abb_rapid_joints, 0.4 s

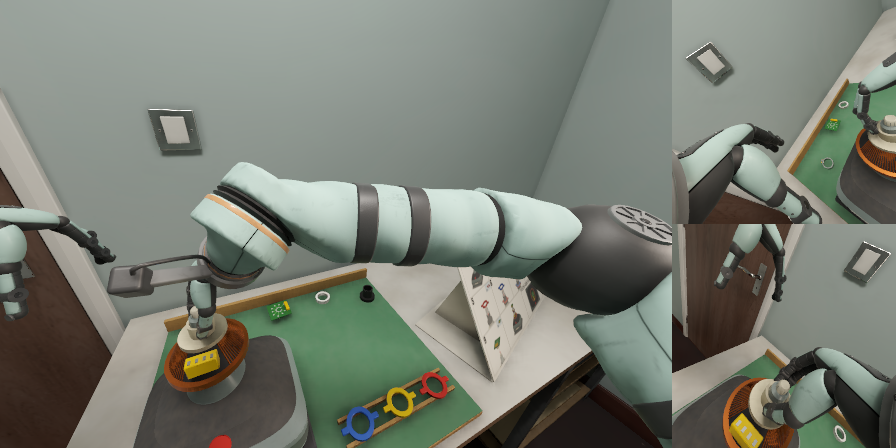R joints 126 32 -72 95 -115 74 -130, 472 165 1025, -16 25 -96, 84 54 0, 24, tips 14 20 104, 20 57 105, 6 56 105. L joints 113 107 -61 117 131 -92 72, 479 313 1087, 0 -17 -98, -100 0 0, 81, tips 13 10 103, 18 -89 104, 3 -90 105. Torso joints 126. Base. Head -2 7. Camera 248 -1 1263, 91 -4 -41, -4 -100 1
T_ROB_R: MoveAbsJ [125.9,32.5,-72.0,94.8,-115.1,73.6,-130.2], vmax, fine, tool0;
T_ROB_R: g_MoveTo 23.7;
T_ROB_R: Set_thumb [13.5,20.1,104.4];
T_ROB_R: Set_index [20.0,56.6,105.2];
T_ROB_R: Set_middle [5.7,56.1,105.1];
T_ROB_L: MoveAbsJ [112.8,107.4,-61.1,116.6,131.0,-92.1,71.9], vmax, fine, tool0;
T_ROB_L: g_MoveTo 80.6;
T_ROB_L: Set_thumb [12.7,10.3,103.3];
T_ROB_L: Set_index [17.8,-89.0,104.3];
T_ROB_L: Set_middle [3.4,-89.5,105.2];
Set_torso [126.4];
Set_base [0.0,0.0,0.0];
Set_head [-2.1,7.4];

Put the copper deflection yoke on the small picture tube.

T_ROB_R: MoveAbsJ [121.8,31.9,-74.8,98.5,-120.2,70.0,-124.9], vmax, fine, tool0;
T_ROB_R: g_MoveTo 9.1;
T_ROB_R: Set_thumb [14.9,39.5,98.8];
T_ROB_R: Set_index [18.4,45.9,102.3];
T_ROB_R: Set_middle [5.3,46.8,101.7];
T_ROB_L: MoveAbsJ [112.9,107.5,-61.1,116.7,131.0,-92.1,71.9], vmax, fine, tool0;
